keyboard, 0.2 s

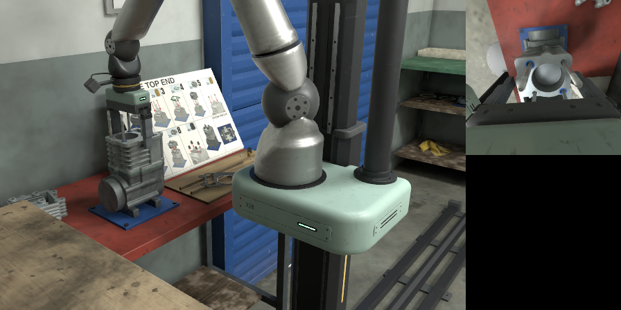R -247 344 1052, 1 100 0, -76 0 65, 110. Base. Camera 1273, 0 35 94, 100 1 0

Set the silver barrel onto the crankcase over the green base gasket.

> d1 r10 w1
